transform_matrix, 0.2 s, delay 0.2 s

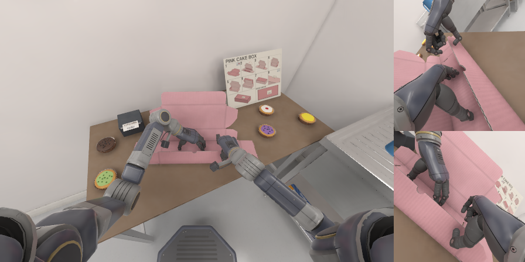R 477 -109 52, 31 8 -95, 92 22 33, 28, tips 17 17 106, 16 76 107, 6 43 74, -10 40 66, -21 39 60. L 506 26 15, 2 -3 -100, 2 100 -3, 96, tips 16 12 122, 21 -106 124, 4 -107 125, -13 -106 122, -28 -104 103. Base. Head 0 50. Camera 108 -1 630, 64 0 -77, 0 -100 0
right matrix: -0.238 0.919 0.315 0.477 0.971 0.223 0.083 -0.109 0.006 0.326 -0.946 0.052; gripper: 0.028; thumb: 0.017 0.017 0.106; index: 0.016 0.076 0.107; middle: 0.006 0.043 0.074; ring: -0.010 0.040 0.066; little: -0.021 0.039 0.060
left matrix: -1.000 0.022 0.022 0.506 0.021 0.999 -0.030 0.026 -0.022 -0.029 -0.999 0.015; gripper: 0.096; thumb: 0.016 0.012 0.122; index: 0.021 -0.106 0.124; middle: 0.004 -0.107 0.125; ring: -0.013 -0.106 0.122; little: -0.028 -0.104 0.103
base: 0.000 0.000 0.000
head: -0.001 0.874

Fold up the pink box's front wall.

right matrix: -0.236 0.952 0.193 0.427 0.972 0.231 0.046 -0.108 -0.001 0.199 -0.980 0.060; gripper: 0.029; thumb: 0.017 0.016 0.106; index: 0.016 0.076 0.108; ring: -0.010 0.041 0.066
left matrix: -1.000 0.026 0.001 0.501 0.026 1.000 0.002 0.029 -0.001 0.002 -1.000 0.001; gripper: 0.088; thumb: 0.019 0.008 0.123; index: 0.022 -0.106 0.124; middle: 0.006 -0.094 0.128; ring: -0.013 -0.107 0.122; little: -0.028 -0.105 0.102
head: 0.001 0.874
